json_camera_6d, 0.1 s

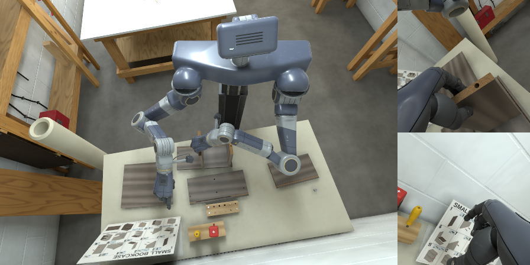R -118 275 882, 6 65 76, -9 76 -64, 52, tips 15 1 125, 15 92 126, 6 43 74, -10 40 66, -21 39 60. L 5 70 1071, 2 37 93, 100 -3 -1, 8, tips 15 -34 124, 24 -57 125, 7 -57 124, -10 -44 55, -22 -42 51. Base. Camera 2031, -8 -40 -91
{"right": {"position": [-0.118, 0.275, 0.882], "rotation": [0.994, 0.033, -0.105, -0.093, 0.760, -0.643], "gripper": 0.052, "thumb": [0.015, 0.001, 0.125], "index": [0.015, 0.092, 0.126], "middle": [0.006, 0.043, 0.074], "ring": [-0.010, 0.040, 0.066], "little": [-0.021, 0.039, 0.060]}, "left": {"position": [0.005, 0.070, 1.071], "rotation": [-0.030, -0.928, 0.371, 0.999, -0.034, -0.005], "gripper": 0.008, "thumb": [0.015, -0.034, 0.124], "index": [0.024, -0.057, 0.125], "middle": [0.007, -0.057, 0.124], "ring": [-0.010, -0.044, 0.055], "little": [-0.022, -0.042, 0.051]}, "base": [0.000, 0.000, 0.000]}

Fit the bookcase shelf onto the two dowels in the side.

{"right": {"position": [-0.119, 0.276, 0.882], "rotation": [0.994, 0.033, -0.105, -0.093, 0.760, -0.643], "gripper": 0.051, "thumb": [0.015, 0.001, 0.125], "index": [0.015, 0.092, 0.126], "middle": [0.006, 0.044, 0.075], "ring": [-0.010, 0.040, 0.065], "little": [-0.021, 0.039, 0.059]}, "left": {"position": [0.009, 0.080, 1.094], "rotation": [-0.030, -0.930, 0.367, 0.999, -0.043, -0.027], "gripper": 0.000, "thumb": [0.023, -0.083, 0.092], "index": [0.018, -0.030, 0.111], "middle": [0.004, -0.033, 0.109], "ring": [-0.010, -0.043, 0.055], "little": [-0.021, -0.041, 0.052]}, "base": [0.000, 0.000, 0.000]}
